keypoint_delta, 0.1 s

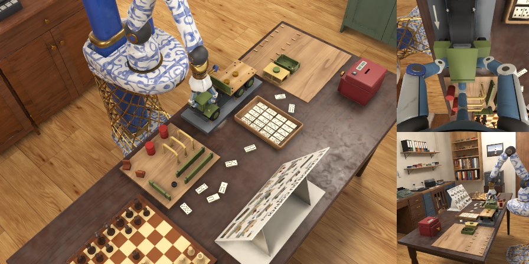R -68 1270 1108, -1 100 1, 29 1 -96, 52, tips 0 -36 146, 30 17 146, -28 14 146. Base. Camera 1398, -5 80 60, 100 6 0

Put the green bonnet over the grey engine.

R500505500505501485496500515t500509497i492491497m502498499 B500500500
